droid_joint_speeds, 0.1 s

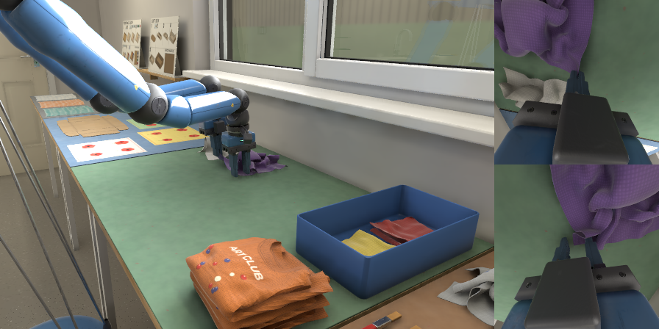R joints -17 41 50 0 -87 -70, 652 -41 797, 6 1 -100, 100 -6 6, 32. L joints -11 36 64 0 -94 -80, 652 105 822, 9 -2 -100, -100 1 -9, 2. Torso joints 638. Base. Camera 32 -1035 1209, 52 80 -32, 84 -54 0

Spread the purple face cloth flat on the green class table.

[0.00, 0.01, -0.08, 0.00, 0.07, 0.00, 0.66, 0.00, 0.00, 0.00, 0.00, 0.00, 0.00, 0.98, 0.000, 0.000, 0.000, 0.00]
